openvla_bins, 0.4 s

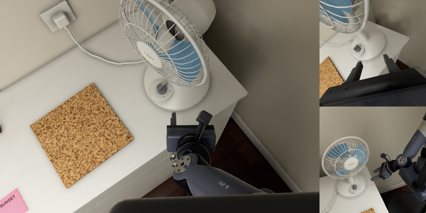R 75 30 741, 3 -47 88, 100 -1 -4, 64. Camera 821, -8 -34 -94

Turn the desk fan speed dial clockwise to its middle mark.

101 109 156 145 120 96 148
